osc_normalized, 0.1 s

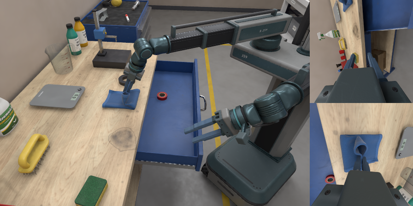R 754 -417 958, 24 -29 -93, 60 -70 38, 5. L 772 13 1040, 57 -58 -58, -41 41 -81, 40. Camera 1151 303 1568, -47 -60 -65, -78 62 0

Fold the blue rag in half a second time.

[0.025, -0.019, -0.012, 0.022, 0.029, 0.014, 0.99, 0.000, 0.000, 0.000, 0.000, 0.000, 0.000, 0.00]
